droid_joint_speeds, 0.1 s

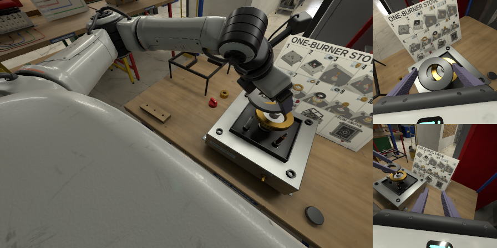R joints 119 101 -96 127 -80 56 1, 457 -334 1113, 73 39 -56, 47 -88 -1, 42. L joints 86 39 -78 120 -123 74 56, 529 51 1012, 61 -31 -73, -45 -89 0, 115. Torso joints 342. Base. Camera 127 46 1301, 46 37 -81, 63 -78 0

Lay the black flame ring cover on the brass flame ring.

[0.01, 0.00, 0.01, -0.01, 0.01, 0.01, -0.01, 0.67, 0.10, -0.39, -0.22, -0.26, -0.05, -0.10, 0.09, 0.18, -0.005, 0.000, 0.000, 0.00]
